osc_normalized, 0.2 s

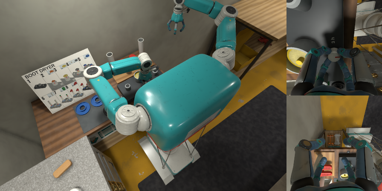R 494 -363 249, 0 0 -100, -69 72 0, 60, tips 0 -37 123, 37 0 123, 0 37 123, -37 0 123. L 330 13 87, 0 1 -100, -78 -63 -1, 24, tips 0 18 123, 18 0 123, 0 -19 123, -19 0 123. Base. Camera -196 328 914, 47 -25 -85, -55 -83 -6

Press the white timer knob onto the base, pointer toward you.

[0.000, 0.000, 0.000, 0.000, 0.000, 0.000, 0.05, 0.000, 0.000, 0.000, 0.000, 0.000, 0.000, 0.000, 0.000, 0.000, 0.000, 0.000, 0.000, -0.001, 0.001, -0.010, 0.000, 0.002, 0.014, 0.86, 0.000, 0.000, 0.000, 0.000, 0.000, 0.000, 0.000, 0.000, 0.006, 0.000, 0.000, 0.000, 0.000, 0.000, 0.000]
